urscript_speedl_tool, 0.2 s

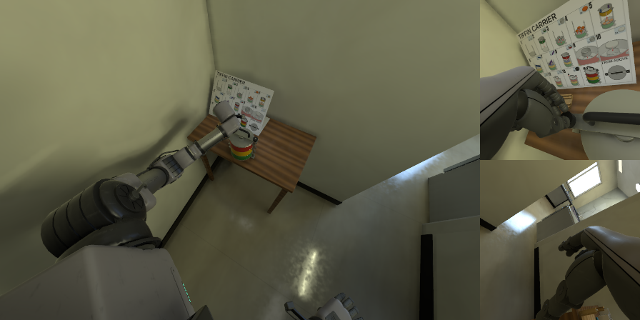R 318 727 -172, 44 88 -19, 78 -27 56, 96, tips 15 -12 123, 26 105 124, 5 106 125, -16 106 122, -40 102 103. L -59 669 608, 2 100 0, 9 -1 -100, 6, tips 15 -36 125, 21 -58 125, 5 -58 125, -11 -40 66, -27 -37 60. Base. Head 55 60. Camera 883, 0 87 50, 100 0 0

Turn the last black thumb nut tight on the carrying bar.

speedl(in_tool([0.000, 0.000, 0.000, 0.00, 0.00, 0.00]), a=5) # right
rq_move(0) # right
set_thumb([0.000, 0.000, 0.000]) # right
set_index([0.000, 0.000, 0.000]) # right
set_middle([0.000, 0.000, 0.000]) # right
set_ring([0.000, 0.000, 0.000]) # right
set_little([0.000, 0.000, 0.000]) # right
speedl(in_tool([0.001, -0.009, -0.001, 0.02, -0.02, -2.22]), a=5) # left
rq_move(238) # left
set_thumb([0.000, 0.000, 0.000]) # left
set_index([0.000, 0.000, 0.000]) # left
set_middle([0.000, 0.000, 0.000]) # left
set_ring([0.000, 0.000, 0.000]) # left
set_little([0.000, 0.000, 0.000]) # left
set_base([0.000, 0.000, 0.00])
set_head([0.00, 0.00])
